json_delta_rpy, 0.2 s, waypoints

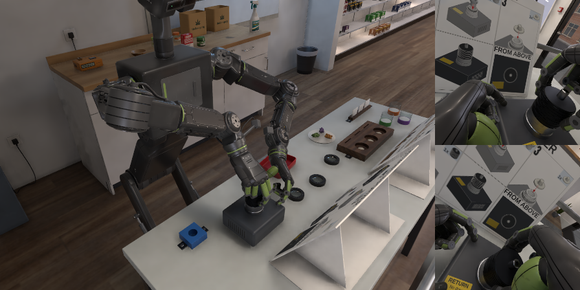R 457 -43 123, -1 0 -100, 100 -8 -1, 49, tips 14 14 124, 24 78 126, 7 78 125, -10 40 66, -22 39 60. L 459 21 75, 0 -85 -52, -100 1 -2, 55, tips 14 4 116, 15 -88 122, 6 -43 74, -10 -40 66, -21 -39 60. Base. Camera 870 -567 734, -61 57 -55, 70 72 -3

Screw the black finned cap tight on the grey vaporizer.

{"right": {"position": {"x": 0.3, "y": -0.2, "z": 0.1}, "rotation": {"roll": -0.5, "pitch": -0.2, "yaw": -29.0}, "grip": 0.32, "thumb": {"thumb_x": 5.0, "thumb_y": 41.0, "thumb_z": -13.0}, "index": {"index_x": -2.0, "index_y": -20.0, "index_z": -5.0}, "middle": {"middle_x": -1.0, "middle_y": -20.0, "middle_z": -7.0}, "ring": {"ring_x": 0.0, "ring_y": 0.0, "ring_z": -2.6}, "little": {"little_x": 1.1, "little_y": 0.0, "little_z": -2.6}}, "left": {"position": {"x": -0.6, "y": 0.3, "z": -6.1}, "rotation": {"roll": 0.4, "pitch": 0.7, "yaw": 0.1}, "thumb": {"thumb_x": -5.2, "thumb_y": 0.1, "thumb_z": 0.0}, "index": {"index_x": -2.5, "index_y": -0.6, "index_z": 0.1}, "middle": {"middle_x": 0.0, "middle_y": -0.5, "middle_z": -0.7}, "ring": {"ring_x": 0.0, "ring_y": -0.1, "ring_z": 0.0}, "little": {"little_x": 0.3, "little_y": 0.1, "little_z": 0.1}}, "base": {"forward": 0.1, "left": 0.0, "turn_left": 0.0}}
